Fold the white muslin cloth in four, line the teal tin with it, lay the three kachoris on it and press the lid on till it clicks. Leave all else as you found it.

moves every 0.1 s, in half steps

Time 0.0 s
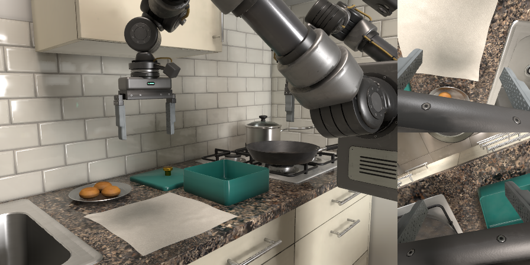C507 R572518479500600500420500441110e616442522 L467521430500600500420500440110e497441375

hold
B500500504
B500500515
B500500531
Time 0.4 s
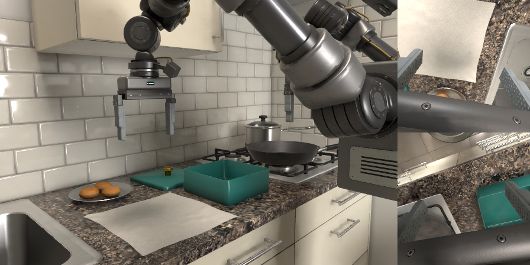C507 R570518477500600500421500438110e615442522 L467521426500600500421500438110e498441373

L500500496 B500500546
B500500558
L499500494 B500500566
R501500497 B500500571
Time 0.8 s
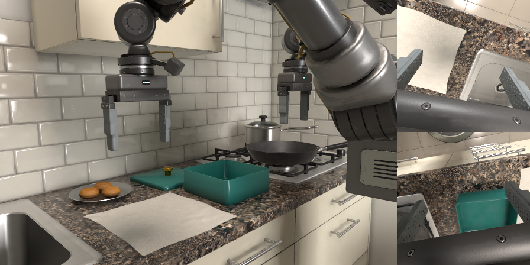C507 R561518466500600500434500425110e598442519 L469521396500600500434500425110e508441352

B500500572
B500500570
B500500565
B500500556
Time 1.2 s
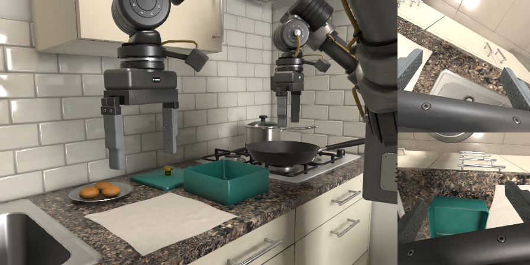C507 R553518451500600500450500413110e579442511 L477521365500600500450500413110e525441329

B500500544
B500500530
B500500515
R500500504 L499498507
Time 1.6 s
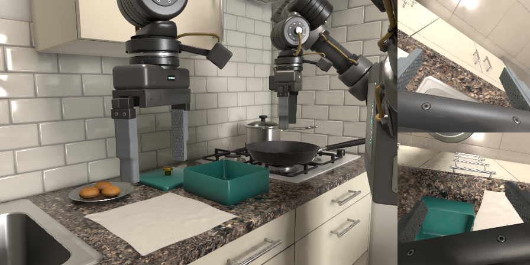C507 R551518445500600500457500410110e570442506 L482521353500600500457500410110e534441319

R500500504
hold
hold
hold
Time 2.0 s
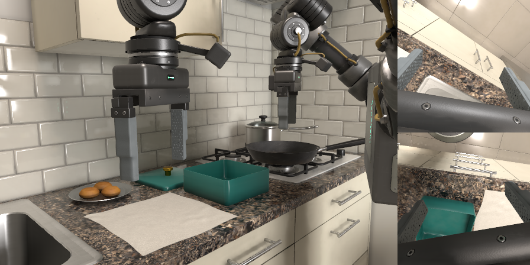C507 R551518446500600500457500410110e570442506 L482521354500600500457500410110e534441320

hold
hold
R497506502500508500500e503494498 L516492479503506505489
R491514500500516500493e508490493 L533486456507514512477e562508439
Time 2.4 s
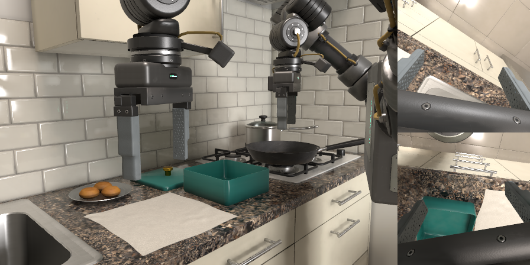C507 R550519447500600500454500411110e570441506 L483520352498600501455500411099e535441318

R487522498500526500500e507492492 L553488435513522518500e599514414
R484526495500534500489e501498490 L566496433515526519484e610536401
R481530499500538500500e491508492 L567512448518530520500e603560398
R478534501500538500495 L560526468519530517489e595566412
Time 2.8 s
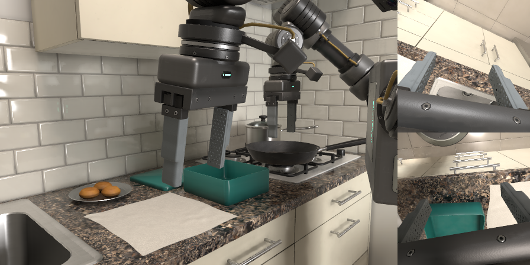C507 R547524446500600500435500424094e570441504 L496520340486598514439502421068e556448299

R474536503500538500500 L550538488521530516500e581574424
R475534505501540502495 L542542501522530515489e565582436
R479532503501540502500 L534544515524530514500
R479532500500540500496 L526546526523530512488
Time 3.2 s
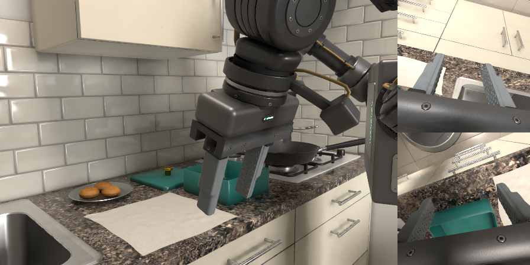C507 R543531446500600500417500444085e566446503 L503529341480592533424506436046e569464285

R477534499500538500500 L514546540523530512500
R476534502500538500495 L501548550523530512500
R476534502500538500500 L489548561520532511500
R479534503500538500496 L478550567518534508500
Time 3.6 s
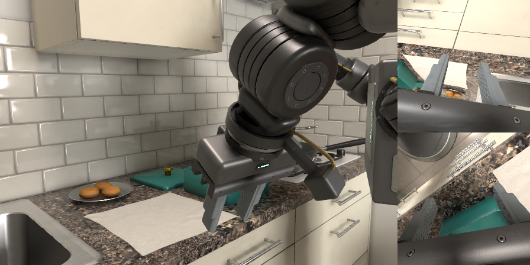C507 R538538446501600500405501468076e561452502 L503538352482585550411508455041e569477280

R478534501501538502500 L467552576515536506500
R478532501499540503495 L457554582509536504500
R478532501498540501500 L449554589504538502500
R478532501500538500495 L446552588496536500500
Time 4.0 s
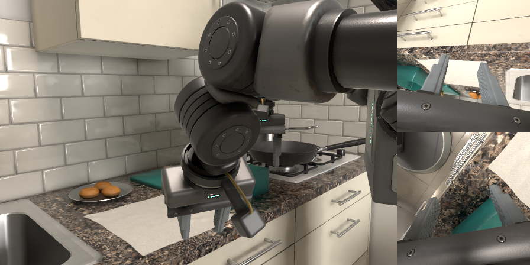C507 R534544447500600500400500495066e557457502 L495549368495582557402508480041e547491283

R480530502500534500500 L455544578491532500500
R482526501500530500500 L464534566488528500500e377606583
R485524502500528500496 L469528559487526501500e400542579
R488524502500528500500 L472522555485524502500e415498573
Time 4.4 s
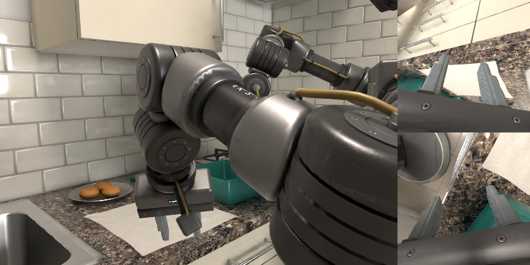C507 R530550446500600500401500516062e555463501 L487556381506586551400507499041e521512298

R485524502501528502500e493512492 L471520551483524503500e428474568
R482526501501530502495e493510492 L471518551482526505500e432462571
R481528499500534500500e491518492 L470518552481530506500e432454580
R479530500500538500496 L470514552482534508500e437454584
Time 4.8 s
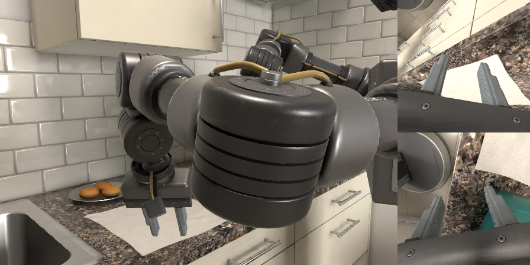C507 R526555446500600500407500538053e553466499 L481560391512591539402505518041e507506313

R476530502500538500500 L470508552483534510500e446452583
R473526501498538501495 L472502548485534513500e457452582
R472520500498538501500 L474500540486536515500e465458573
R470514501501538502496 L477498532487536514500e473462566
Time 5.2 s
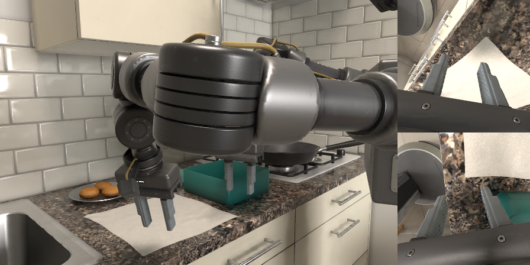C507 R521560447500600500421500561044e550471498 L475561400512596526409500541041e498497329

R469510502501538502500 L480500525487536514500e478468558
R470506501500532500500 L480502518487534514500e483464556
R478502501500524500500e498502488 L481502515486534515500e487458554
R487502501500514500500e500496488 L481502511483534514500e491456553
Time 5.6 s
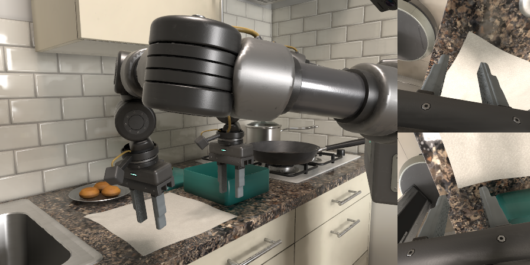C507 R515561447500600500434500575044e549474495 L471561404508599514421497562041e494489340

L482500508481532515500e492458555
R500500500500502500497 L484500504482528513500e496458550
R500498500500500500497 L488500502485524511500e500458541
L491500500488516507500e501472530
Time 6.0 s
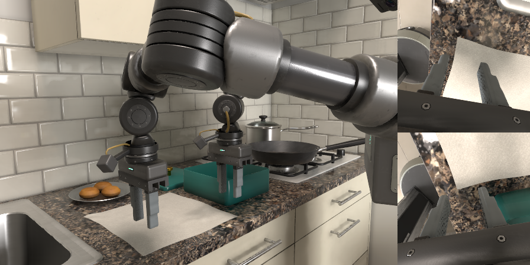C507 R515561447500600500436500577041e549473495 L468561405501600502435499576041e493481349

Le502482515
R502500499
hold
hold
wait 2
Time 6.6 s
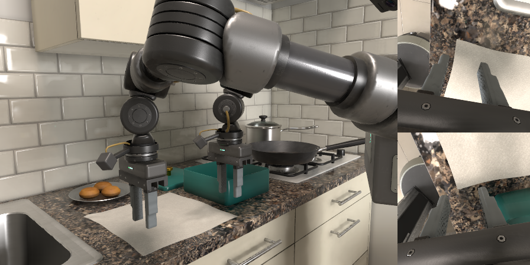C507 R515561447500600500436500576041e549473495 L468561405500600500436500577041e493479352

R499518498500498500500 L500516500500498500500e499502498
R497534499500496500500 L500534500500496500500e498504501
R496548498500494500500 L500546500500494500500e497506506
R496548500 L498548501e496512505
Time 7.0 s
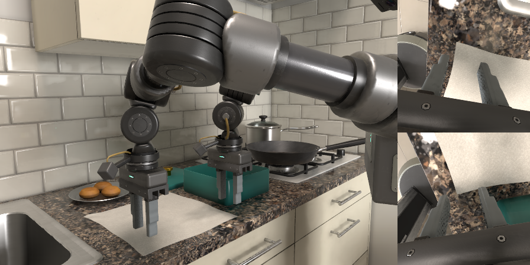C507 R515567447500600500434500575041e548477494 L468567405500600500434500575041e493480352

R497542499500496500500 L498542501501496502500e495518503
R500532500 L500532500
R502526499 L502526499
R500522500 L502522499
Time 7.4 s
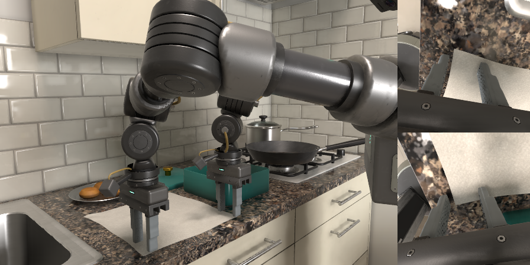C507 R514574447500600500432500574041e547482493 L467574405500600500433500574041e492483353

R500514500 L500514500
hold
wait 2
L500504500
L500506500
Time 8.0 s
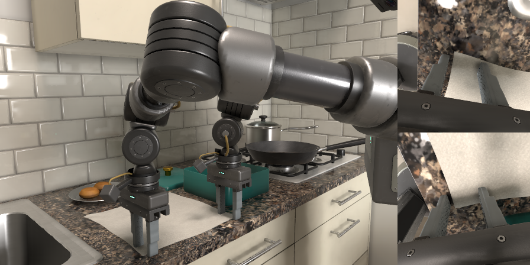C507 R514576446500600500433500574041e546483493 L467576405499600500433499574041e492484353

hold
L500506500499500498500
hold
hold
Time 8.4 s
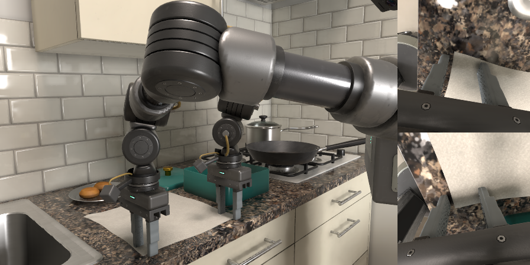C507 R514576446500600500432500574041e546483493 L467576405499600500433499574041e492484353

R498504501500500500494 L500506500499500498493
R498506501500500500486 L500506500499500498486
hold
R500506500499500498484 L502506499499500498490
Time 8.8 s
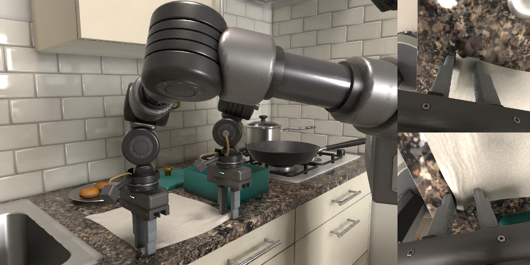C507 R514576447499600501433499574028e546483493 L467576405500600500432499574027e492484353

L502506499499500498490
R502506499499500498490 L501506497499500498491
L499506498500500500491
R502506499499500498495 L499506498500500500495
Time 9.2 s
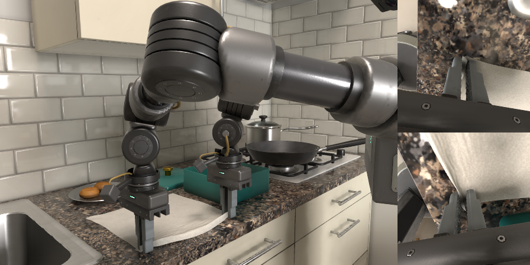C507 R514576447499600501433499574010e546483493 L467576405500600501432499574008e492484353

R500506500499500498495
hold
hold
hold
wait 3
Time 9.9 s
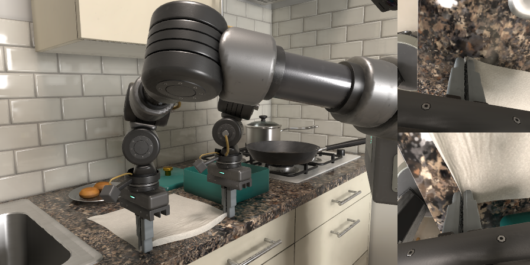C507 R514576447500600500433500574003e546483493 L468576405499600501432499574002e492484353

R486488512499500503500 L488488511
R475470525 L475470525501500502500
R464450541500500504500 L464448541502502503500
R460438550500500504500 L460436550501500506500
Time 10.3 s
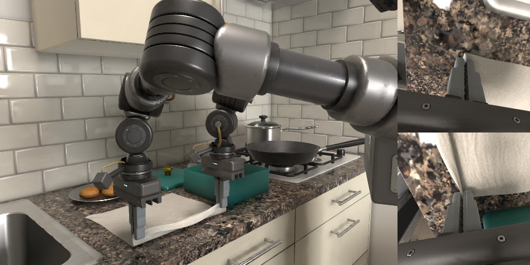C507 R509569452498600500432498574002e548479496 L462569410498600502433498574002e492482357

R454432553499500507500 L454430553501500506500
R451434555499500507500 L451434555502500508500
R447450560500500509500 L446448558504500507500
R442466565502500508500 L442464565504500507500e507484577
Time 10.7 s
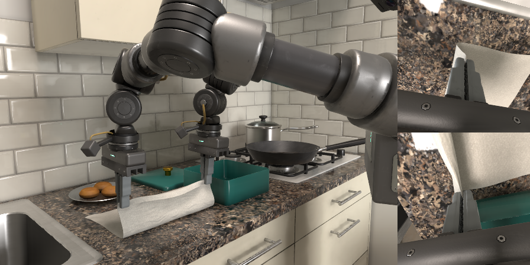C507 R499557463492600500433495574002e551472500 L452557421494600504433493574002e492476369

R441490566500500509500 L441492566504500507500e503502583
R442512565499500507500 L442512565503500510500
R447534557499500507500 L447534560502500508500
R450548554501500506500 L449548556504500507500
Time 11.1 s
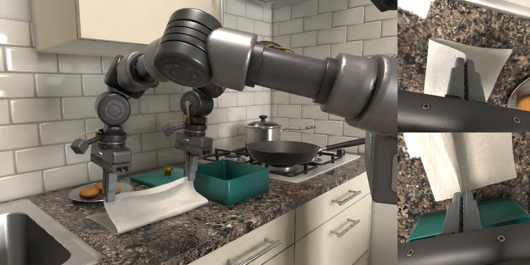C507 R488560476488599500433492574002e550474503 L441560434489599506433489574002e493478386

R452554550502500508500 L451556551504500507500
R456554548500500509500 L456554548504500507500
R465546540 L462546542
R475534533500500504526 L472536532503500505526
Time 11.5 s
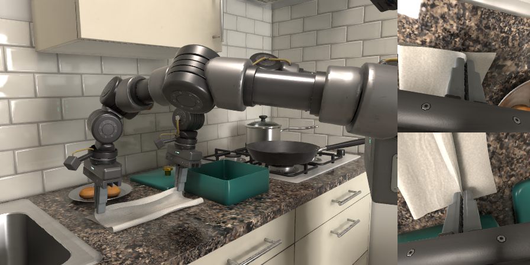C507 R480570485484599500433489574002e548483505 L433570443486599508434485574002e494490402

R483520519 L483522519
R489510509 L491510505
R489504509 L497504502
R485504518 L498504504
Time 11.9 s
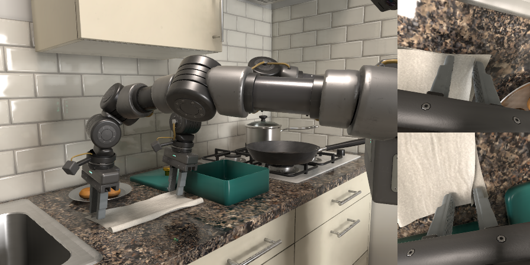C507 R477572487483599501433488574028e547486504 L431572445485598508434483573028e496495407

R478504526 L495504507
R474502531 L493502508
R473492529 L493494508
R477488524 L494486506
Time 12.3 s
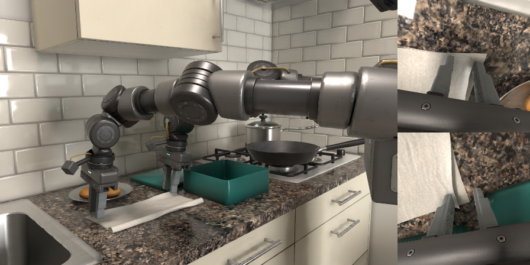C507 R472572493483599500433488574028e546489501 L430572446485598508434483573028e497497410

R486488515
hold
hold
L500500500
hold
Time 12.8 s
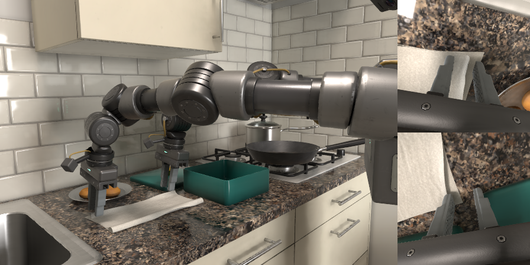C507 R470571494483599501433488574028e545490499 L429571446485598508434483573028e498497412

R503486501 L502486499
R505462502 L507462496
R521438500 L509452492498508501500
R544418496499502498500 L511464491497520502500
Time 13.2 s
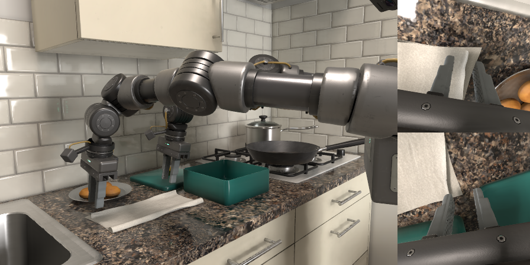C507 R473563494483599501433488574028e547485501 L430565446484598508437484576028e497492410

R567410497500502496500 L510482494498532504503
R580412496500500496500 L507490496496538505500
R590420500499500494500 L505492497496540505500
R594424504499500494500 L505496497496540505500e495494482
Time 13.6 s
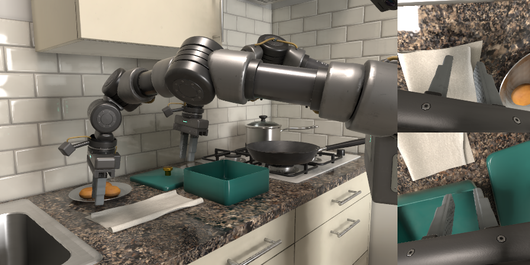C507 R489546494485599501434490574028e555468514 L432563445484598510459484590031e496486404

R600432515499500494500 L505496497496540505500
R604444526501500493500 L506496494496540505500
R608460540501500493500 L506494494496542505503e494494481
R607474552500500491500 L507496496496542505500e494492478
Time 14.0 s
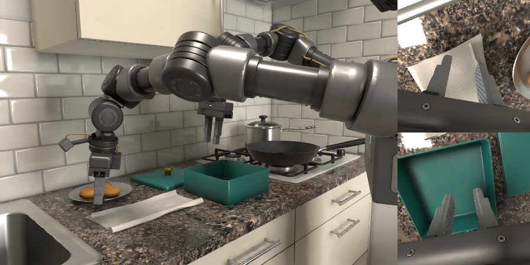C507 R509536500488599501433491574028e568456528 L433562444484598511486486598034e495485400

R606486562 L507498496496540505500
R604494565498502492500e578484580 L508498498496540505500
R604498570e584478572 L507496496496540505503
R604502570501500493500e587476561 L508496493496540505500
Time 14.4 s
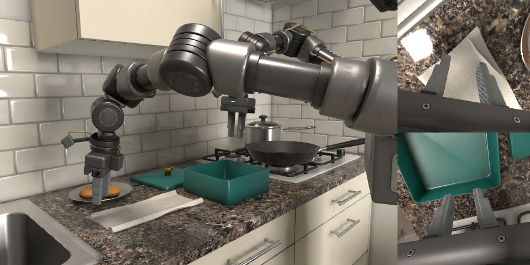C507 R529535513492600500433494574028e583452544 L434562443484598513514490598037e494482396

R603502568501500493500e589484560 L508498493495540503500e497496483
R601500569501500493500e589496560 L508498493495540503500e496504484
R599500570499500494500e592506561 L509498495496540505500
R599502570499500494500e593510555 L509500495496540505500
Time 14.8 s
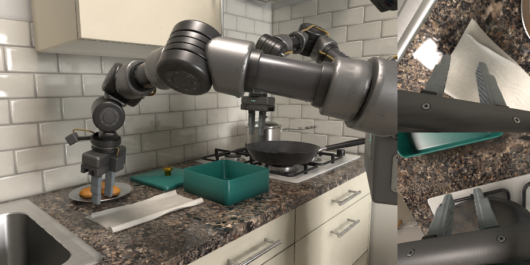C507 R549535526496600500433497574028e601451556 L436561442485598514541494591037e493482392

R598500568499500494500 L509498495496542505503
R596500565501502493500 L508498493496542505500
R583500557e583506529 L508498493498540504504e497500483
R563500542500500496500e564502516 L508500493497536502500
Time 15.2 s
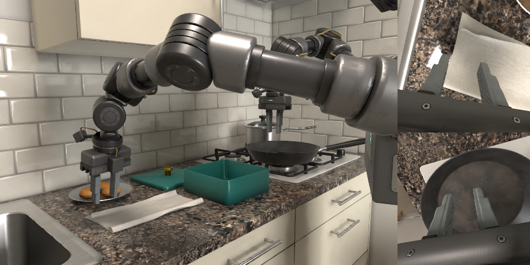C507 R567535539499600500433499575028e620454565 L437561441486598515565497576041e493480389

R537498525 L506500494497530502500
R515500510 L504500495498524504500
L503500498499516503500
R500500500 L502500499498508501500
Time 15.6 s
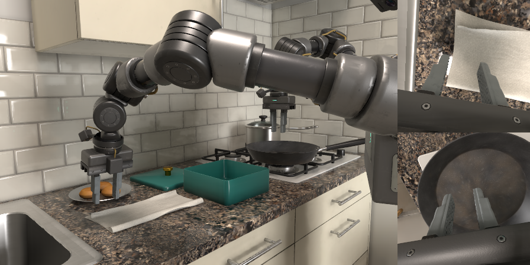C507 R570535541500600500433500574028e625454567 L438561440486598516576500566041e493479387

hold
hold
hold
L501516497500498500500
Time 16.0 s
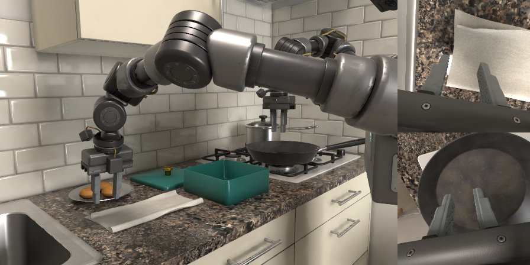C507 R570535541500600500433500574028e625454567 L438561440486598515576500565041e493479388

L500536496500496500500
L502550495502494499500
L501550497502494499500
L502542499500496500500
